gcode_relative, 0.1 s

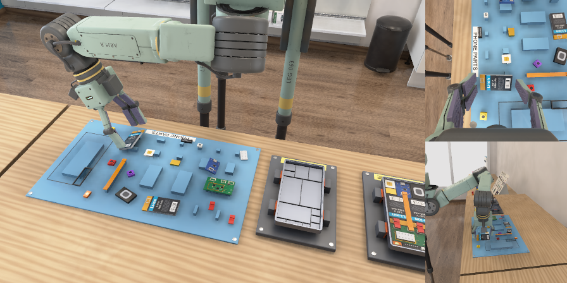R 530 -202 900, 1 41 -91, 100 -4 0, 77. Camera 1108 159 1433, -73 -20 -66, -26 97 0

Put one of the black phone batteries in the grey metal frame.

G91 G1 X-0.1 Y1.5 Z-3.1 A-0.3 B0.2 C-0.2 S76.9
